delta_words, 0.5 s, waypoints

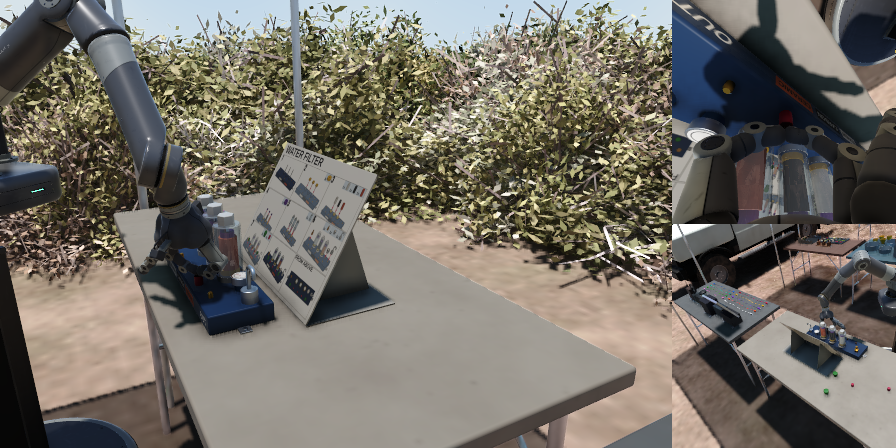R -301 453 1060, 9 93 35, -93 -5 37, 0, tips 0 -10 154, 30 125 157, 0 9 157, -30 124 157. Base. Camera 518, -1 31 95, 100 2 0

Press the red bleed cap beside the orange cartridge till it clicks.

R left 2 up 2 away 1 tipleft 1t500512493i500487510m500476485r500489509 B500500500
